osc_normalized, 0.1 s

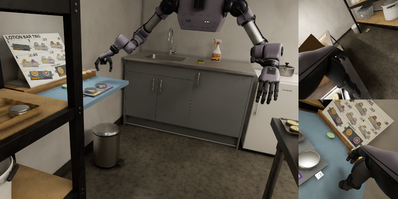R 341 -531 97, 0 -3 -100, 43 -90 3, 67, tips 15 6 124, 24 87 125, 5 88 125, -11 40 66, -27 38 60. L 473 425 138, 0 0 -100, -100 0 0, 96, tips 15 12 123, 26 -105 124, 5 -106 125, -16 -106 122, -40 -102 103. Base. Camera 1556 363 424, -86 -39 -33, -43 90 7

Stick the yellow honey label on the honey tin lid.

[-0.026, -0.069, -0.001, -0.078, -0.023, -0.049, -0.01, 0.000, 0.022, 0.000, -0.001, -0.018, 0.000, 0.000, -0.016, 0.000, 0.000, 0.000, 0.000, 0.000, 0.000, 0.000, 0.000, 0.000, 0.000, 0.000, 0.000, 0.000, -1.00, 0.000, 0.000, 0.000, 0.000, 0.000, 0.000, 0.000, 0.000, 0.000, 0.000, 0.000, 0.000, 0.000, 0.000, 0.000, 0.000, 0.000, 0.000]
